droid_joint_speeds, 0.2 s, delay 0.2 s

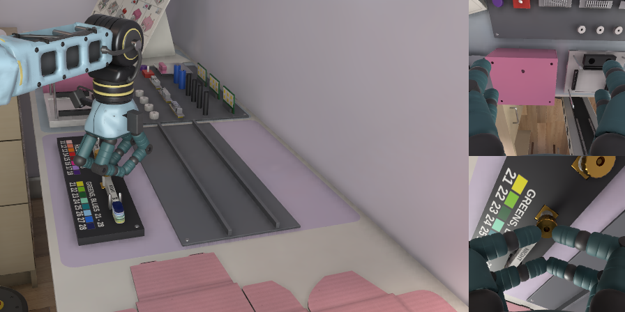R joints 21 69 -36 121 66 -89 7, 378 -303 814, 0 0 -100, 82 57 0, 8, tips 19 -12 109, 19 12 109, -19 6 108, -19 -6 108. L joints 106 51 -94 94 -79 97 -47, 498 246 1023, 0 0 -100, 0 -100 0, 112, tips 19 66 131, 19 -66 131, -19 -66 131, -19 66 131. Torso joints 662. Base. Camera 243 -1046 1216, 38 82 -43, 92 -38 8

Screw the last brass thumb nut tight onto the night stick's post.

[-0.24, 0.07, 0.18, 0.12, 0.00, 0.03, 1.66, 1.00, 0.000, 0.000, 0.000, 0.000, 0.000, 0.000, 0.000, 0.000, 0.000, 0.000, 0.000, 0.000, 0.00, 0.00, 0.00, 0.00, 0.00, 0.00, 0.00, 0.00, 0.000, 0.000, 0.000, 0.000, 0.000, 0.000, 0.000, 0.000, 0.000, 0.000, 0.000, 0.000, 0.000, 0.000, 0.000, 0.00]
